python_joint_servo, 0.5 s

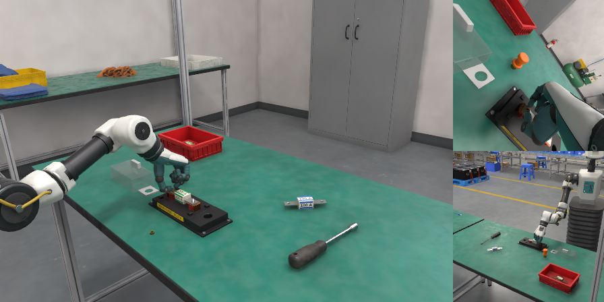R joints 32 5 78 -6 -73 0, 600 -302 43, -5 -16 -99, 100 -8 -3, 4, tips 17 34 106, 19 61 108, 6 44 71, -10 42 61, -22 41 55. Torso joints 351. Base. Camera -122 -950 513, 78 51 -35, 53 -84 -4
arm.servo_j([0.553, 0.079, 1.359, -0.103, -1.270, 0.002])
arm.gripper.move(0.004)
arm.move_thumb(0.017, 0.034, 0.106)
arm.move_index(0.019, 0.061, 0.108)
arm.move_middle(0.006, 0.044, 0.071)
arm.move_ring(-0.010, 0.042, 0.061)
arm.move_little(-0.022, 0.041, 0.055)
torso.move(0.351)
base.move(0.000, 0.000, 0.000)

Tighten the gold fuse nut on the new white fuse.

arm.servo_j([0.723, 0.231, 1.168, 0.516, -1.466, -0.859])
arm.gripper.move(0.000)
arm.move_index(0.019, 0.057, 0.108)
arm.move_middle(0.006, 0.044, 0.074)
arm.move_ring(-0.010, 0.040, 0.067)
arm.move_little(-0.021, 0.040, 0.059)
